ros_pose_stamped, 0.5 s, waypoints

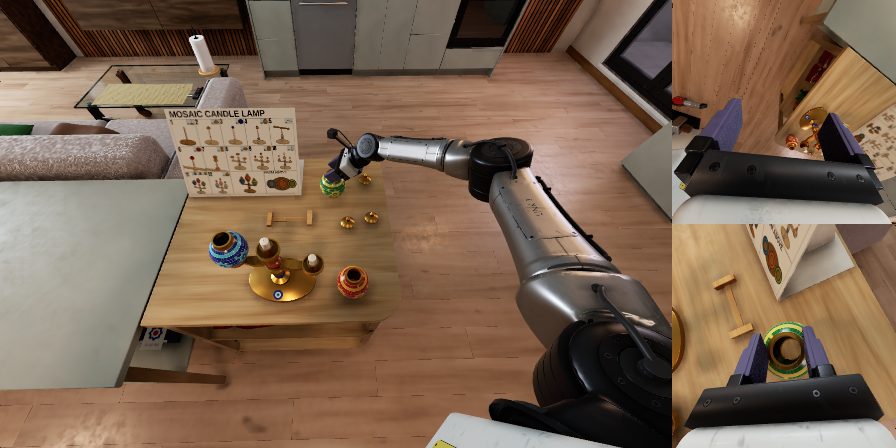R 669 -435 139, 58 41 -71, 57 -82 0, 44. L 420 311 445, 0 0 -100, 93 -36 0, 94. Base. Camera 212 -46 752, 40 -36 -84, -66 -75 0
right_pose: {position: {x: 0.6686, y: -0.4353, z: 0.1388}, orientation: {x: -0.882, y: -0.279, z: -0.363, w: 0.115}}
right_gripper: {position: 0.0437}
left_pose: {position: {x: 0.4200, y: 0.3106, z: 0.4447}, orientation: {x: 0.825, y: 0.565, z: 0.000, w: 0.001}}
left_gripper: {position: 0.0940}
base: {forward: 0.0000, left: 0.0000, turn_left: 0.000}

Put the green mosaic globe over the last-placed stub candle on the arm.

right_pose: {position: {x: 0.5369, y: -0.3374, z: 0.2516}, orientation: {x: -0.799, y: -0.464, z: -0.331, w: 0.191}}
right_gripper: {position: 0.0340}
left_pose: {position: {x: 0.4202, y: 0.3103, z: 0.4447}, orientation: {x: 0.825, y: 0.565, z: 0.000, w: 0.001}}
base: {forward: 0.0001, left: 0.0001, turn_left: 0.000}
